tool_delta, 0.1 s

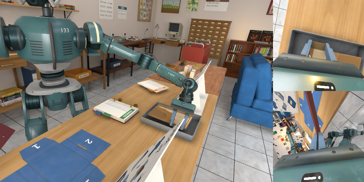R -540 337 438, 76 64 13, -63 77 -12, 3. L 233 456 669, -27 87 -42, -86 -1 51, 43. Base. Camera 493, 3 40 92, 100 -8 0

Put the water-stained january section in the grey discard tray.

R500500500500500500497 L493500510500499500490 B500500500
